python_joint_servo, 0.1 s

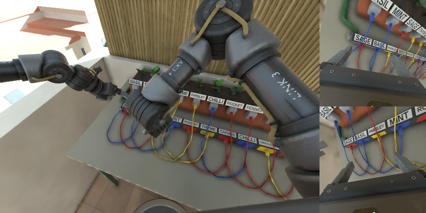R joints 110 -10 -118 122 -71 -29 71, 465 2 168, 56 9 -82, -37 -86 -35, 110. L joints 100 36 -111 98 -40 1 -45, 621 153 185, 32 -46 -83, -37 -86 33, 110. Torso joints 755. Base. Camera 128 -7 649, 66 -6 -75, -10 -100 0
right.servo_j([1.918, -0.181, -2.065, 2.133, -1.246, -0.506, 1.240])
right.gripper.move(0.110)
left.servo_j([1.740, 0.633, -1.942, 1.717, -0.693, 0.017, -0.785])
left.gripper.move(0.110)
torso.move(0.755)
base.move(0.000, 0.000, 0.000)

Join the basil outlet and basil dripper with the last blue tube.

right.servo_j([1.960, -0.213, -2.095, 2.175, -1.215, -0.495, 1.301])
left.servo_j([1.745, 0.647, -1.943, 1.744, -0.697, 0.012, -0.778])
